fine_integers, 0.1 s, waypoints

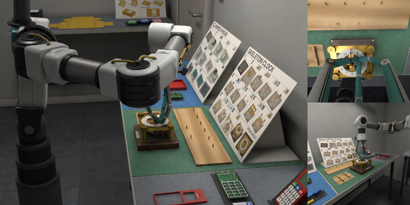R 445 -153 86, 0 0 -100, -57 -82 0, 0, tips 0 -5 200, 5 4 200, -5 3 200. Camera 180 -1413 683, 17 91 -38, 98 -19 -1
44491,-15316,8578,29986,-9364,-7,0,0,-479,19968,453,362,20008,-523,332,19995

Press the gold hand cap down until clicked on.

44871,-15431,9978,29990,-9370,-4,20,0,64,19783,-242,18,19715,106,-33,19735
